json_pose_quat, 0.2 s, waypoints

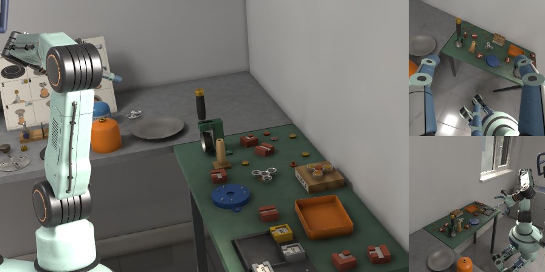R 280 16 355, 48 -60 -64, -85 -49 -17, 142, tips 0 -82 147, 71 41 147, -71 41 147. Base. Camera -1294 -839 1050, 85 30 -44, 30 -95 -9
{"arm": {"position": [0.280, 0.016, 0.355], "rotation": [0.139, 0.767, -0.483, 0.398], "gripper": 0.142, "thumb": [0.000, -0.082, 0.147], "index": [0.071, 0.041, 0.147], "middle": [-0.071, 0.041, 0.147]}, "base": [0.000, 0.000, 0.000]}

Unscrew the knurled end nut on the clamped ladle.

{"arm": {"position": [0.279, 0.015, 0.355]}, "base": [0.048, 0.021, -0.047]}
